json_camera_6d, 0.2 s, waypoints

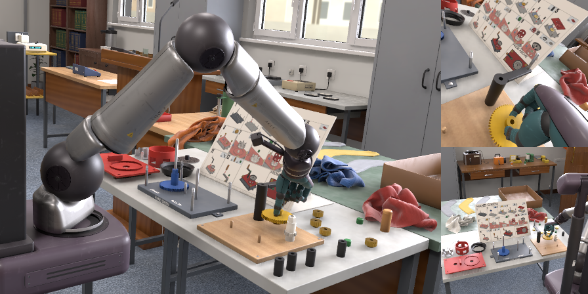R 143 151 1303, -27 92 29, 36 -18 91, 7, tips 15 30 124, 16 60 125, 7 43 69, -10 40 61, -21 40 55. Base. Camera 489, 8 -97 -23
{"arm": {"position": [0.143, 0.151, 1.303], "rotation": [-0.891, -0.357, 0.281, 0.362, -0.184, 0.914], "gripper": 0.007, "thumb": [0.015, 0.030, 0.124], "index": [0.016, 0.060, 0.125], "middle": [0.007, 0.043, 0.069], "ring": [-0.010, 0.040, 0.061], "little": [-0.021, 0.040, 0.055]}, "base": [0.000, 0.000, 0.000]}

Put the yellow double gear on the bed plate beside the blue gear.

{"arm": {"position": [0.145, 0.103, 1.294], "rotation": [-0.891, -0.356, 0.281, 0.362, -0.184, 0.914], "gripper": 0.000, "thumb": [0.017, 0.046, 0.119], "index": [0.018, 0.044, 0.120], "middle": [0.007, 0.043, 0.066], "ring": [-0.010, 0.040, 0.058], "little": [-0.021, 0.040, 0.053]}, "base": [0.000, 0.000, 0.000]}
